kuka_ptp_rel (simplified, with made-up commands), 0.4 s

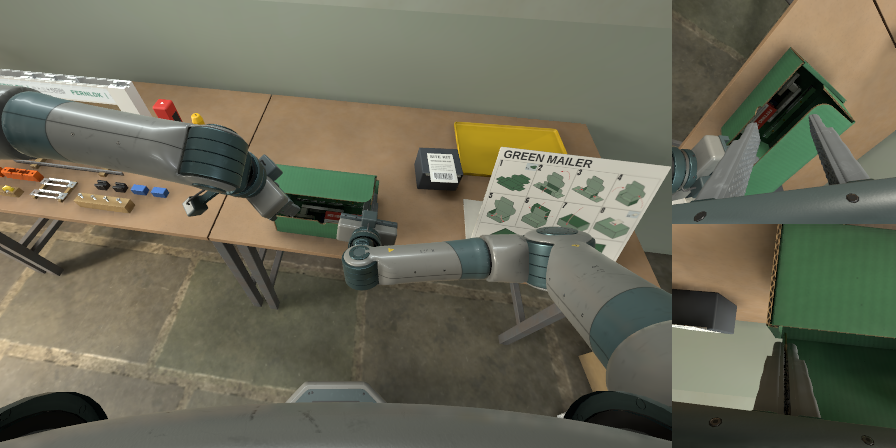R joints 48 23 -97 108 -23 -98 104, 628 -94 104, 92 -17 -34, 19 98 3, 2. L joints 86 39 -101 136 49 -78 53, 527 111 234, 45 -16 -88, 70 67 24, 59. Torso joints 805. Base. Head 0 56. Camera 126 1 738, 56 0 -83, 0 -100 0

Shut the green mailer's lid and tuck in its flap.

R: PTP_REL {A1 0.19, A2 -0.05, A3 -0.32, A4 -0.04, A5 0.11, A6 -0.10, A7 0.26}
R: GRIP(0.0)
L: PTP_REL {A1 6.96, A2 -6.40, A3 -4.54, A4 -14.20, A5 14.95, A6 6.41, A7 -35.36}
